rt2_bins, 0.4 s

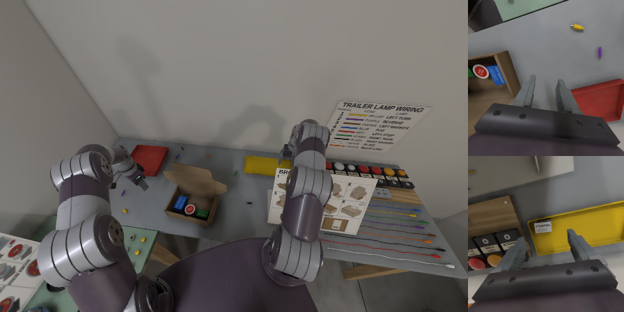R 486 -486 121, -1 1 -100, 44 90 1, 82. L 545 277 162, 1 0 -100, 77 64 0, 42. Base. Camera 19 -25 856, 62 -19 -76, -29 -96 0

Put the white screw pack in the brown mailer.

0 128 122 123 127 126 119 32 128 128 128 128 128 128 141 128 128 128
